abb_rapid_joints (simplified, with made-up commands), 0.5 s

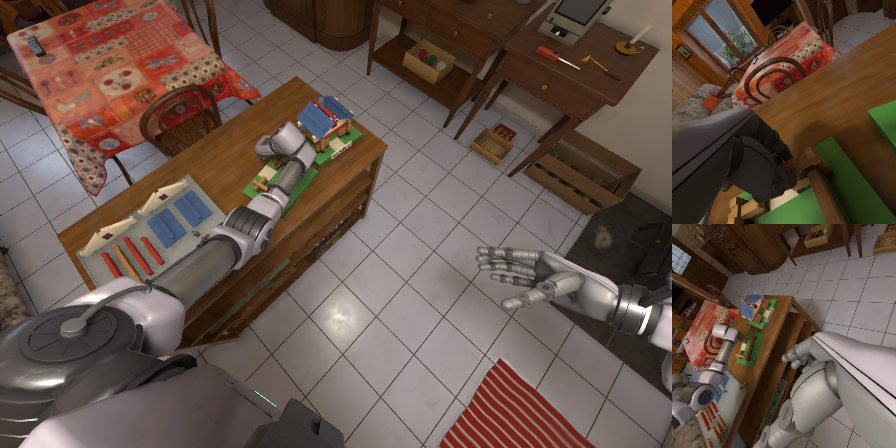R joints -35 128 120 12 36 167, 399 -174 428, -50 80 -33, 77 24 -59, 96, tips 15 -12 123, 26 105 124, 5 106 125, -16 106 122, -40 102 103. L joints 37 12 41 -32 -75 90, 581 507 87, 1 6 -100, -2 -100 -6, 8, tips 15 -34 124, 21 -57 126, 5 -58 125, -12 -43 56, -28 -40 51. Torso joints 770. Base. Head 30 69. Camera 209 28 838, 32 18 -93, 50 -87 0
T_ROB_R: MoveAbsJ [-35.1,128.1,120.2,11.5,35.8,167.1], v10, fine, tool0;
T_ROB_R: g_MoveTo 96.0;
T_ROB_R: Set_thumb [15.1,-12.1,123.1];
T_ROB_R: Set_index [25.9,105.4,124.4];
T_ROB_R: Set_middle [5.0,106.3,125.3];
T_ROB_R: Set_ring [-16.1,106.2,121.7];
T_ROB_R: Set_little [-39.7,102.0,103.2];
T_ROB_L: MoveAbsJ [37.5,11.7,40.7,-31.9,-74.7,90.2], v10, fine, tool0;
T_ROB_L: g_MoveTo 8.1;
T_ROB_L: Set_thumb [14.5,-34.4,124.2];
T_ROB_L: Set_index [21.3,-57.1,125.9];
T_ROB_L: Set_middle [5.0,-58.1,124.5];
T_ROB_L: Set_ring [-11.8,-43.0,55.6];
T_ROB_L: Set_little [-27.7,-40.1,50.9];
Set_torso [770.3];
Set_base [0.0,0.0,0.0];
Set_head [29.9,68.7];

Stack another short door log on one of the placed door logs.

T_ROB_R: Set_thumb [15.0,-12.0,123.1];
T_ROB_R: Set_ring [-16.1,106.2,121.8];
T_ROB_L: MoveAbsJ [38.2,11.5,37.3,-32.6,-72.4,91.6], v30, fine, tool0;
T_ROB_L: g_MoveTo 0.0;
T_ROB_L: Set_thumb [18.4,-62.5,112.4];
T_ROB_L: Set_index [20.3,-40.2,119.0];
T_ROB_L: Set_middle [5.0,-46.3,118.5];
T_ROB_L: Set_ring [-11.6,-42.7,56.0];
T_ROB_L: Set_little [-27.5,-40.2,50.8];
Set_base [0.0,0.1,0.0];
